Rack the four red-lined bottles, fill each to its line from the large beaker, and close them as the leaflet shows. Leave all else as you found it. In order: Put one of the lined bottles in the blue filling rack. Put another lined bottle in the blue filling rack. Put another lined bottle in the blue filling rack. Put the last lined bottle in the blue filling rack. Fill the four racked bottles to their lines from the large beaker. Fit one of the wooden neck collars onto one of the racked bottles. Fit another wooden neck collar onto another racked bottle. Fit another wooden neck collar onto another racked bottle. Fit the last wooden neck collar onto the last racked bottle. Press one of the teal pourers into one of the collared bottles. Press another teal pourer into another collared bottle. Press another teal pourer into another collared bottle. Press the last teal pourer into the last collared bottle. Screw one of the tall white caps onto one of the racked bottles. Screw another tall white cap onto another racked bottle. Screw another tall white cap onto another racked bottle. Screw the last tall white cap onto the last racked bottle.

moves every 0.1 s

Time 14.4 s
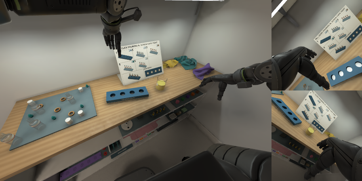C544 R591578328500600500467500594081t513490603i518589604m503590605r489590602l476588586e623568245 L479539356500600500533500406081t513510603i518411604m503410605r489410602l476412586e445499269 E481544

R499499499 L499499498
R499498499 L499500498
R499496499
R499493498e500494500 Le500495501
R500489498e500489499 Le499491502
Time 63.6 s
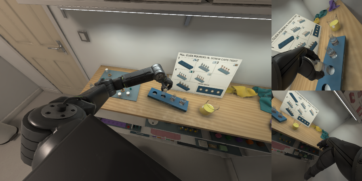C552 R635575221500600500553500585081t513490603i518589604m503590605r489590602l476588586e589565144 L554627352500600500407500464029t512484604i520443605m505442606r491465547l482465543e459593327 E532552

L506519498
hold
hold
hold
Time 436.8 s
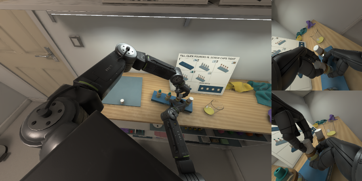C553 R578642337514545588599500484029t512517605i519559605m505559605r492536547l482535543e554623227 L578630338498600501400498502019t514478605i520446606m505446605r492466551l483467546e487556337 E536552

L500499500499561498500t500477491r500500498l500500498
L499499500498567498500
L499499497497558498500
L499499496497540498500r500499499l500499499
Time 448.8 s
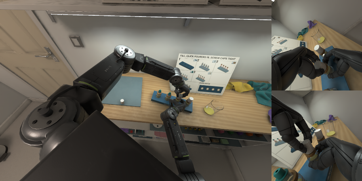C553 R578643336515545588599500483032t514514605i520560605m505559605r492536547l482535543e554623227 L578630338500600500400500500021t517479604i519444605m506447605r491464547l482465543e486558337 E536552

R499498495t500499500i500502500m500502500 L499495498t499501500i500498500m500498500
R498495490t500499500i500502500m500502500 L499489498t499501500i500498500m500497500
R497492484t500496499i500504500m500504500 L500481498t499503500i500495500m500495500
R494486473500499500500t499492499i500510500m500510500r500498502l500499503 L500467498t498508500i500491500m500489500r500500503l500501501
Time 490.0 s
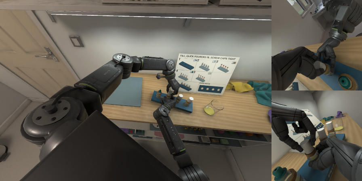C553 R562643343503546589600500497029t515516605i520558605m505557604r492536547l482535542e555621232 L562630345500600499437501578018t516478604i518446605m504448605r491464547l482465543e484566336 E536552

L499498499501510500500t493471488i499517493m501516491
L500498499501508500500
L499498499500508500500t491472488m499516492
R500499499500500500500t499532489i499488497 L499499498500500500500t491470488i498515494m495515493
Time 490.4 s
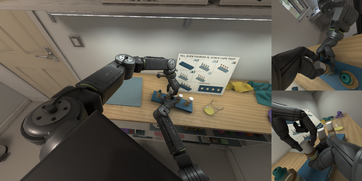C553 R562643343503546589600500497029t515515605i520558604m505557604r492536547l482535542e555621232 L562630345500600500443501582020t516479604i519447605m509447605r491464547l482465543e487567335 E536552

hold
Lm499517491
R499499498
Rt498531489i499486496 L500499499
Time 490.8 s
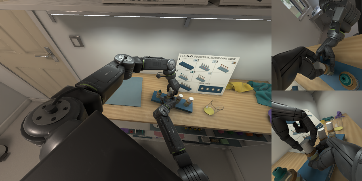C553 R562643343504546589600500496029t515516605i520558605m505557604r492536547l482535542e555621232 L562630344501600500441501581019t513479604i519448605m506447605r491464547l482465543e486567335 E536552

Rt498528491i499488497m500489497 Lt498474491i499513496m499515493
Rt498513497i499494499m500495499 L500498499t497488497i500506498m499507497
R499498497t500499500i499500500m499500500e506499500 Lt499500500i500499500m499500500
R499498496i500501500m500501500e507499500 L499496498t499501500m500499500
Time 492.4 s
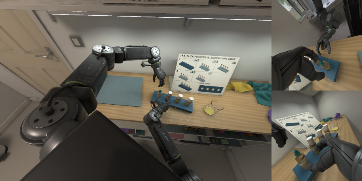C553 R546638337502545589600500498048t513509604i520569605m505569606r492535554l482532550e552623227 L536618358501600500442501581040t513487604i520435605m506434605r492466554l482467549e464559341 E536552

R496515545e508475553 L450500522r500500501
R500513534e505478541 L460499517
R501510524r500500501e503482530 L469498512e485494500
R502506514e502488520 L480499508e492493500
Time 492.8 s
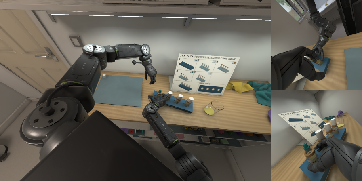C553 R545642347502545589600500498048t513509604i520569605m505569606r492534555l482532550e554617241 L523618363501600500442501581040t513487604i520435605m506434605r492466555l482467549e455558341 E536552

L489499504
hold
hold
hold
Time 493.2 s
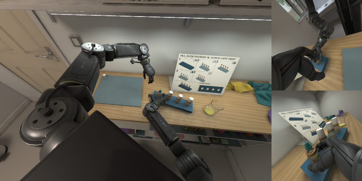C553 R545643349502545589600500498047t513509604i520569605m506569606r492534555l482532550e554615244 L521618365501600500442501581040t513487604i520435605m506434605r492466555l482467549e454556341 E536552

R500499499m500501499 L500499498
hold
Rm499502500 L500499498500499500500
L501501500501497501500
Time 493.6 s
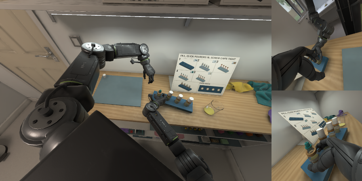C553 R545643349502545589600500498048t513509604i520569605m505569605r492534555l482532550e554615244 L521618365501600499441501581040t513487604i520435605m506434605r492466555l482467549e454556341 E536552

L502503502501494502500e499508498
L503507505501489503500e501515499
Rm500501500 L503510508501483504500e496522496
L501514513502477505500e495525496
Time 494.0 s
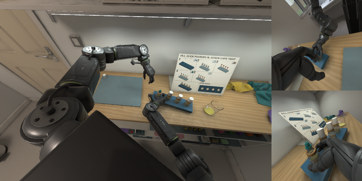C553 R545643349502546589600500498048t513509604i520569605m505570605r492534555l482532550e554615244 L522620367497600500432498574040t513487604i520435605m506434605r492466555l482467549e454560341 E536552

Rm501501500 L499516519502470505500e493532494
L494519525502463505500e489534492
L487520532501456505500e486538489
L477522539500449505500e482539486
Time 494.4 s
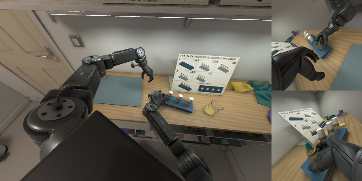C553 R545643349502546589600500498048t513509604i520569605m505570605r492534555l482532550e554615244 L520626375491600499410493543040t513487604i520435605m506434605r492466555l482467549e450569338 E536552

L464524546500442505500e479540483
L450525551500437504500e475540480
L434526555500433503500e472538477
L417525555500430502500e469535475
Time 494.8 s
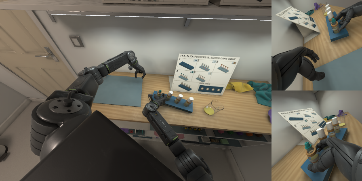C553 R545643349502545589600500498048t513509604i520569605m505570605r492534555l482532550e554615244 L508633388490599492401489488040t513487604i520435605m506434605r492466555l482467549e444581333 E536552

L402524553501429502500e467531473
L389521548502429501500e466527472
L381518541504432501500e466523471
L377513533506436501500e468518472
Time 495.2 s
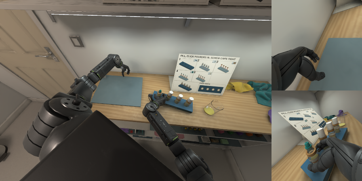C553 R546643349502545589600500498048t513509604i520569605m505570605r492534555l482532550e554615244 L473641405498599487442488420040t513487604i520435605m506434605r492466555l482467549e433590325 E536552

L379508524508442502500e470514474
L386503516509449503500e473510476
Rm500501500 L398499509509456503500e477507479
L414496504508464503500e481505483
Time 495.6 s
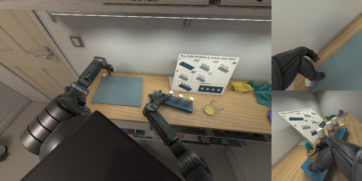C553 R546643349502545589600500498048t513509604i520569605m505570605r492534555l482532550e554615244 L440642411502600495492495400040t513487604i520435605m506434605r492466555l482467549e425594317 E536552

L434495500506473502500e486503488
L456496499505483502500e492502492
L476497498503491502500
hold
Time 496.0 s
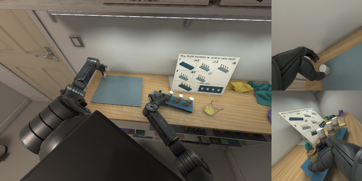C553 R546643349502545589600500498048t513509604i520569605m505570605r492534555l482532550e555615244 L425642412501600500511500401040t513487604i520435605m506434605r492466555l482467549e421595313 E536552

hold
hold
hold
L500499499500500500500
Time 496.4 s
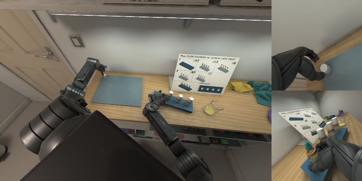C553 R546643349502545589600500498048t513509604i520569605m505570605r492534555l482532550e554615244 L425642412500600500511500401040t513487604i520435605m506434605r492466555l482467549e421595313 E536552

hold
L501501498
L503507497
L504513497
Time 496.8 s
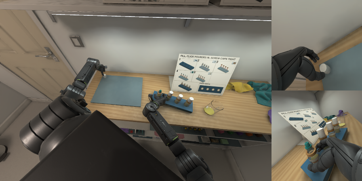C553 R546643349502545589600500498048t513509604i520569605m505570605r492534555l482532550e554615244 L425642412500600500511500401040t513487604i520435605m506434605r492466555l482467549e421595313 E536552

L503518498
L502518498
L501514498
L501508498
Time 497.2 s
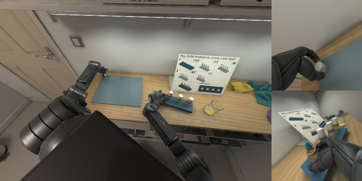C553 R546643349502545589600500498048t513509604i520569605m505570605r492534555l482532550e554615244 L426648411500600500511500401040t513487604i520435605m506434605r492466555l482467549e423596313 E536552

hold
hold
Rm499500500
hold
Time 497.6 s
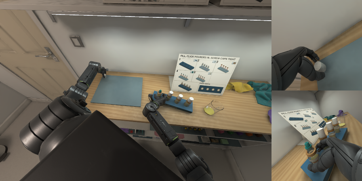C553 R546643349502545589600500498048t513509604i520569605m505570605r492534555l482532550e554615244 L426649411500600500511500401040t513487604i520435605m506434605r492466555l482467549e423597313 E536552

hold
hold
Rm500501500
Rm501501500
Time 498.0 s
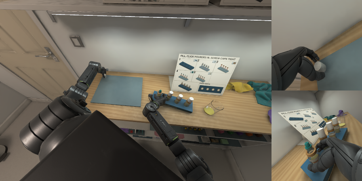C553 R546643349502545589600500498048t513509604i520569605m505569605r492534555l482532550e554615244 L426649411500600500511500401040t513487604i520435605m506434605r492466555l482467549e423597313 E536552

L501498498
hold
hold
hold
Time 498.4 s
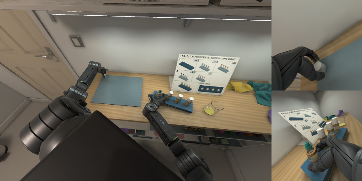C553 R546643349502545589600500498048t513509604i520569605m505569605r492534555l482532550e554615244 L426649411500600500511500401040t513487604i520435605m506434605r492466555l482467549e423597313 E536552

hold
R501499500
R502500500501500500500e504497504
hold
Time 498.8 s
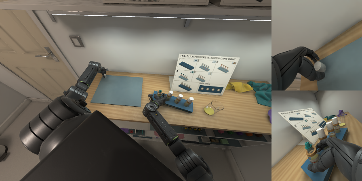C553 R546643349502545589600500498048t513509604i520569605m505569605r492534555l482532550e555615244 L426649411500600500511500401040t513487604i520435605m506434605r492466555l482467549e423597313 E536552

hold
hold
hold
Rt500503500i500497500m500498500 Lt500497500i500502500m500503500
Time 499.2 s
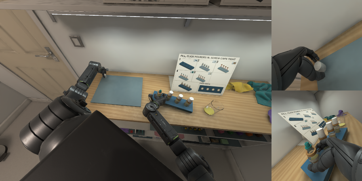C553 R546643349502545589600500497047t513509604i520569605m506569605r492534555l482532550e556614245 L426649411500600500511500401040t513487604i520435605m506435605r492466555l482467549e423597313 E536552

Rt500505500i500495500m500495500 Lt500495500i500505500m500506500
Ri500495500m500495500
R501499499t499505500i500495500m500495500 Lt500496500i500505500m500506500
Rt499504500i500495500m500495500 Lt500496500i500505500m500506500
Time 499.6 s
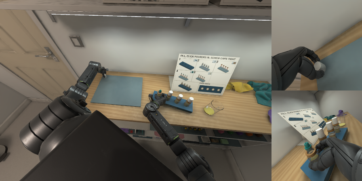C553 R546643349502545589600500498036t513514605i520563605m505562605r492534555l482532550e555614245 L426649411500600500511500401028t513482604i520441605m506442606r492466555l482467549e423597313 E536552

Rt500504500i500495500m500495500 Lt500496500m500506500
R500499499t500504500i500495500m500495500 Lt500496500i500504500m500506500
Rt500499500i500495500m500500499 Lt499501500i500504500m500501499
Rt501507499i499497500m500497499 Li500504500
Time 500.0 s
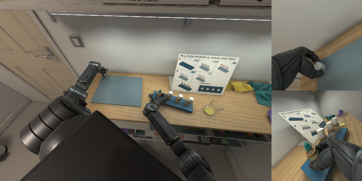C553 R546643349502545589600500498033t512514605i521558606m506560605r492534555l482532550e556614245 L426649411500600500511500401023t513481605i520446605m506445606r492466555l482467549e423597313 E536552

Rt502519496i499493498m499492497r500500498l501501498 Li500505500
Rt503530491i498488496m499487496 Li500503500
Rt503531490i498486496m499486495r500500497 Lt501489498i499503499m499504499
Ri498485495m500485494l500500498 Lt502483496i499505498m499507498r500500497l500500498
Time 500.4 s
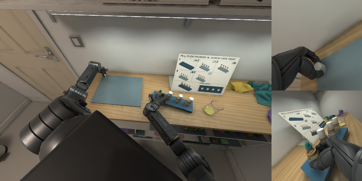C553 R546643349502545589600500498029t513517604i520559605m505559605r492534553l482533548e555614245 L426649411500600500511500401021t512480604i520448605m505446605r492466555l482467549e423597313 E536552

Rr500500498 Ll501500498
Rt502530490r500500498l500500498 L500497498t502484495i499507497m500508497
Rm499485495r500500498l501501498 L501489498t501481495i499509497m500509496r500500498l501499498
L504479497500501500500t501480494i498510497m500510496r500500498
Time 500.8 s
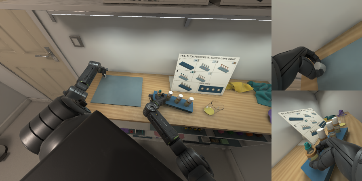C553 R546643349502545589600500498029t512517605i520558605m506558605r492534551l482534546e555614245 L426648411500600500511500401019t513479604i520448605m505446605r492466552l482467547e423597313 E536552

Rt503531489r500500498l500500498 L515469494500502500500r500500498l500500498
L527463490500504500500r500500498l500500498
L542464486499505500500t501479493i499510496m499511495r500500498
Rr499501498l500501499 L554467482499506500500t502476492i499511496m499512495r500499498l500500498
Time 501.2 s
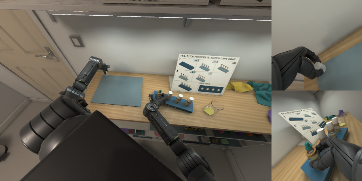C553 R546643349502545589600500498029t512517604i520558605m505559605r492534549l482534544e556614245 L434637409500600500508500400019t513479604i520448605m505446605r492466549l482466544e420596312 E536552

L562473479499506500500t502474490i498512495m499513494r500499498l500499498
L567478478500507500500t503472489i498512495m500514494
L569482477500507500500r500499499
L570485477500507499500t502473490i498513495e513504506
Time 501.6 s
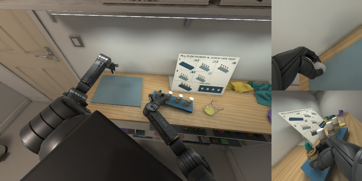C553 R546643349502545589600500498029t513517605i520558605m505559605r491535547l482535543e555614245 L454631403499600500501500400018t513478604i520449605m506446605r492465547l482465543e422598311 E536552

L570486476500506499500e507495511
L569488474500506499500e503486516
L568489472499507500500e502481519
L567489471499507499500e505479521
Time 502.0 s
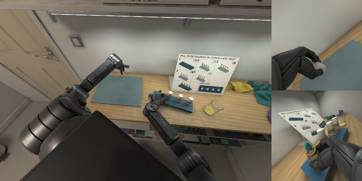C553 R546643349502545589600500498029t513517604i520558605m505559605r491535547l482535543e555614245 L475627395499600500495500400018t512478604i520449605m507446605r492465547l482465543e424596315 E536552

L567489469499507499500e509479523
L566489467499507499500e513480523
L565489465500507500500e517482523
L564489463500507499500e521481524
